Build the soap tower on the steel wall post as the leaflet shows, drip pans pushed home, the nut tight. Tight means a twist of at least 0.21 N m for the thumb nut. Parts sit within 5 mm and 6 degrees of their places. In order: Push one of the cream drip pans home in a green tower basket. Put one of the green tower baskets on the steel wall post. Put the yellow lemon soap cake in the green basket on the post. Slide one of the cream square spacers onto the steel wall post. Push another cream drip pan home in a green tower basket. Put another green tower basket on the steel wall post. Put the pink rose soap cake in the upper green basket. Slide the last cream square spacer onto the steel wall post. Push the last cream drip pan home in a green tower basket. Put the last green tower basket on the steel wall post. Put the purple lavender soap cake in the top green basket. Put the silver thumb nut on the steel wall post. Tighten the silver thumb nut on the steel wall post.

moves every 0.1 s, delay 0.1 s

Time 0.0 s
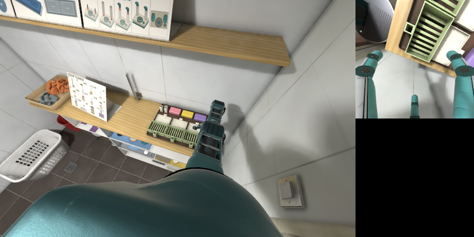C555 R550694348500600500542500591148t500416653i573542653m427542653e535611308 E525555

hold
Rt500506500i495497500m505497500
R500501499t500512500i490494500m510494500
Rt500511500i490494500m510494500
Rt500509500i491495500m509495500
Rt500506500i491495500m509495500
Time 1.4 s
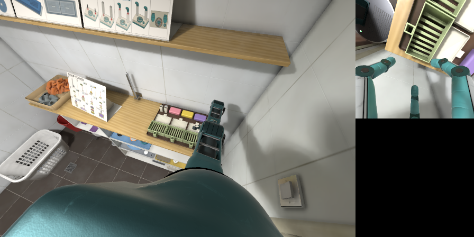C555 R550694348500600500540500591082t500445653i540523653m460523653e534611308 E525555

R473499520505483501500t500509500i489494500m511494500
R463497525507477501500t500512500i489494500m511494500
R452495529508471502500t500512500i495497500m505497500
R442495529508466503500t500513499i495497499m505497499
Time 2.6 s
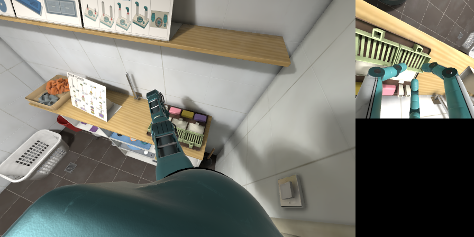C555 R471685369474596508413473541038t500470652i523513652m477513652e488612309 E525555

R417486467503447496500m497502501
R425486462503450495500i502501501
R434486461503453494500
R443487460503457493500
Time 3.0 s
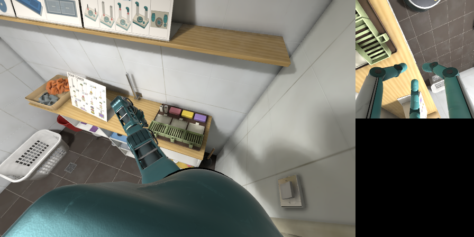C555 R432678353481598492411480459040t500472652i525514652m476514652e468612299 E525555

R451487462503462493500
R459488465503467493500
R467490470503472494500
R475491476503477495500
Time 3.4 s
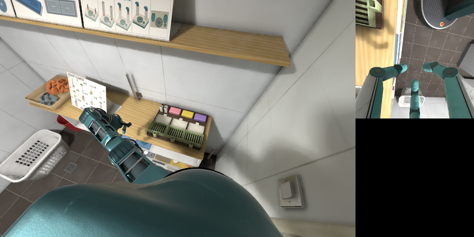C555 R412673338498600491444491418040t500472652i525514653m476514652e456613288 E525555

R483493482502483496500
R489495488501489497500
R495498495
R498499499
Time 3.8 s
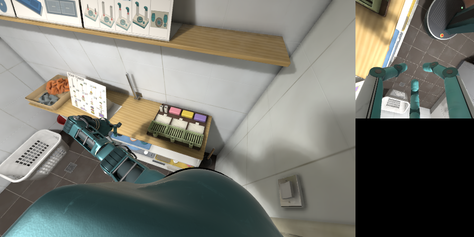C555 R406670331505600494463496407040t500472652i525514653m476514652e451614281 E525555

R500500500
hold
hold
B496500500
B484500500
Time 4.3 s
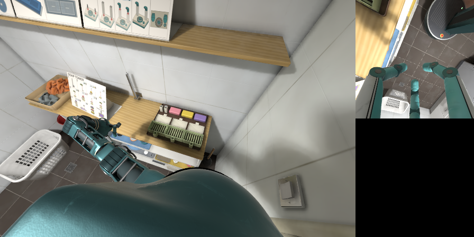C555 R406670331505600494463496407040t500472652i525514653m476514652e451613281 E525555

B471500500
B467500500
B475500500
B489500502
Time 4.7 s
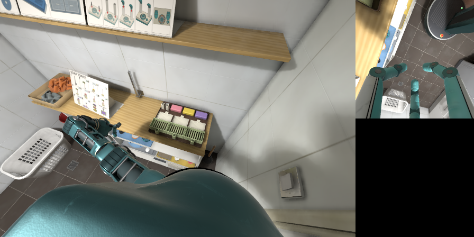C555 R405670330504600493463495407040t500472652i525514653m476514652e449613278 E525555

B498500511
B501500525
B501500540
R497499497 B501500552
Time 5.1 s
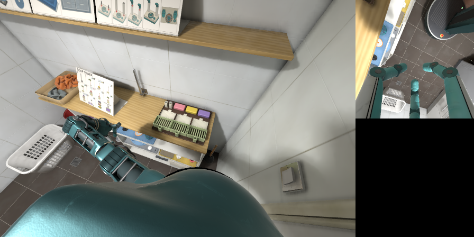C555 R405670331505600493463496407040t500472652i525514653m476514652e450613280 E525555

R495498493501499499500 B500500563
R496499495 B500500571
B500500575
B500500576
